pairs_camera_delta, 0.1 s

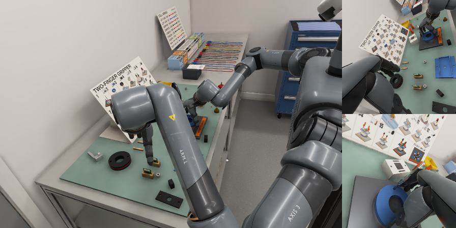R 88 25 1041, 8 82 56, -59 -42 69, 96, tips 17 -11 122, 29 104 124, 6 105 125, -18 105 121. L -71 90 613, 9 82 56, 27 52 -81, 96, tips 17 13 122, 29 -106 123, 6 -107 125, -18 -107 121. Base. Camera 660, -9 -83 -55

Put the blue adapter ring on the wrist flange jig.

R: position x=-2 y=-20 z=-14 rotation rx=+0.3 ry=+0.0 rz=-0.2 thumb thumb_x=+0 thumb_y=+0 thumb_z=+0 index index_x=+0 index_y=+3 index_z=-1 middle middle_x=+0 middle_y=+1 middle_z=+0 ring ring_x=+0 ring_y=+0 ring_z=+0 | L: position x=-12 y=+5 z=+20 rotation rx=+0.1 ry=+0.9 rz=+0.5 | base forward=+0 left=+0 turn_left=+0.0
